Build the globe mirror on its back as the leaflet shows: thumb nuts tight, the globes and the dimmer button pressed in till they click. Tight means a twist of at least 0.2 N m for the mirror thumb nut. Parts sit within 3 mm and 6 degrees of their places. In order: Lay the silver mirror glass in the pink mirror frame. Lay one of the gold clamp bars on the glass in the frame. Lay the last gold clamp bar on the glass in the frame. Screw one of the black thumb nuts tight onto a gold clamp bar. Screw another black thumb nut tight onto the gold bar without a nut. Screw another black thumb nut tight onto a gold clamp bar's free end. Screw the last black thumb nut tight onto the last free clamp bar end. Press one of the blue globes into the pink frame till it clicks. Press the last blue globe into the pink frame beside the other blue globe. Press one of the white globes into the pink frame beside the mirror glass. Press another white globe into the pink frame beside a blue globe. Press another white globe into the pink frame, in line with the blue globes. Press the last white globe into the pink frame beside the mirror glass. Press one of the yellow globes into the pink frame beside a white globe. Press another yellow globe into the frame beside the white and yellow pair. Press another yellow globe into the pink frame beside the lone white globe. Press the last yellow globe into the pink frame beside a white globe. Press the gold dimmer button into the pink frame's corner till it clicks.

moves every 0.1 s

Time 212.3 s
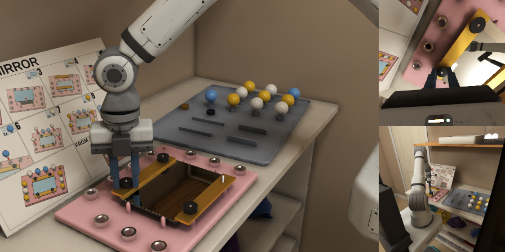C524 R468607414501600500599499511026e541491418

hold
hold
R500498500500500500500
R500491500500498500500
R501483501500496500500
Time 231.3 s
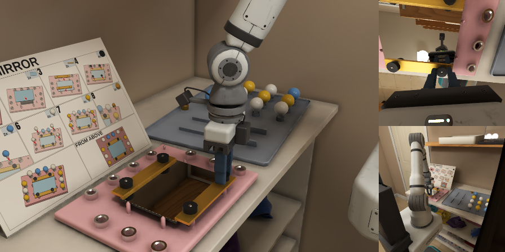C524 R515606419500600500547500588026e566469421

R499500500500559500500
R499500500500559500500
R499500500500559500500
R499500500500559499500
R500500500500560499500
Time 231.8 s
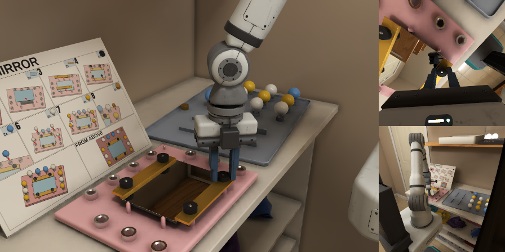C524 R515606419500600500600500505026e566469421

R500500500500560500500
R500500500500559500500
R500500500500559500500
R500500500500559500500
R500500500500555500514
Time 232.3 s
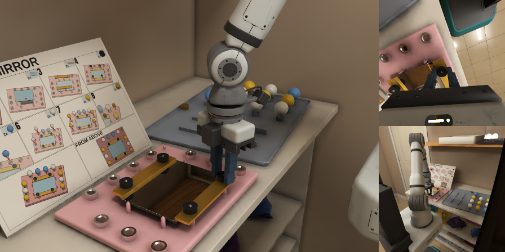C524 R515606419500600500554500416026e566469421

R500500500500536500508
R500500500500515500500
hold
hold
hold
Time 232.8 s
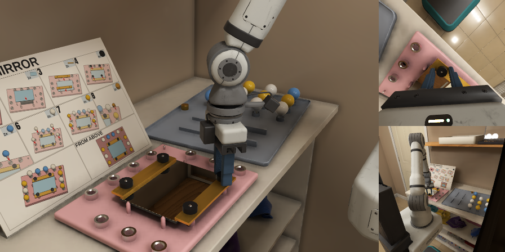C524 R515606419500600500525500403034e566469421

R500500500500477500500
R500500500500454500500
R500500500500441500500
R500499500500441500500
R500499500500441500500
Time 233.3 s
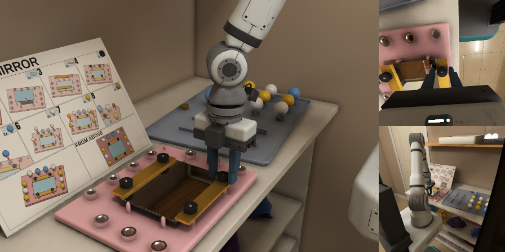C524 R515606419500600500588500452034e566469421

R500500500500441500500
R500500500500441500500
R500500500500441500500
R500500500500440500500
R501500500500440500500
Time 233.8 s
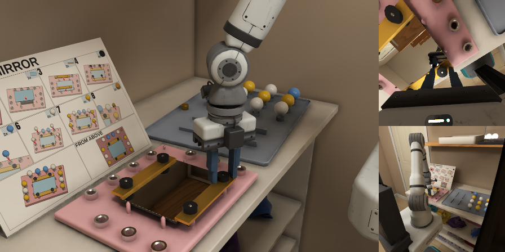C524 R515606419500600500590500543034e566469421

R500500500500441500500
R500499500500441500500
R500500500500441500500
R500500500500441500500
R500500500500441500500
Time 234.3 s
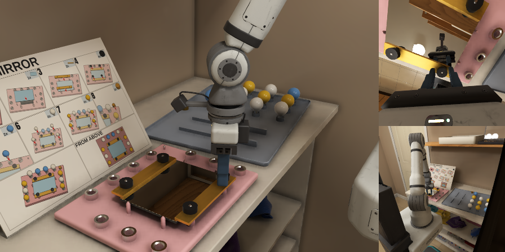C524 R515606419500600500498500600034e566469421

R500499500500441500500
R501500500500441500500
R500500500500441500500
R500500500500441500500
R500500500500440500500
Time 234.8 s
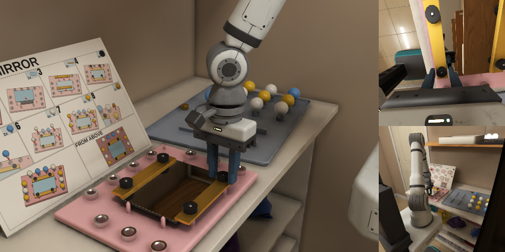C524 R515606419501600500413501549034e566469421

R500500500500440500500
R500500500500441500500
R500499500500441500500
R500499500500441500500
R500500500500441500500
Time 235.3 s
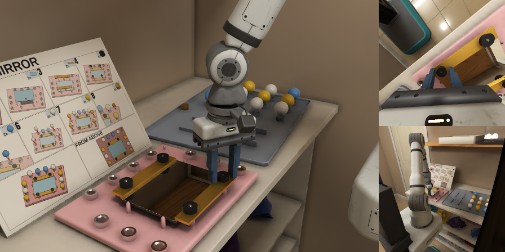C524 R515606419501600500414501449034e566469421

R500500500500441500500
R500500500500441500500
R500500500499445500500
R500500500499464500500
R500500500500485500500
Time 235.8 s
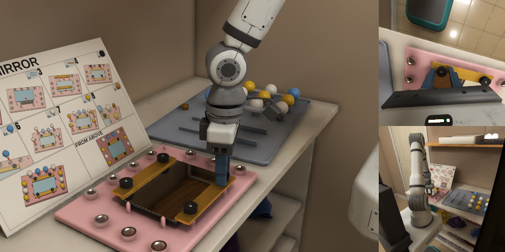C524 R515606419501600500480500402034e565469421

hold
R500499500500500500466
hold
hold
hold
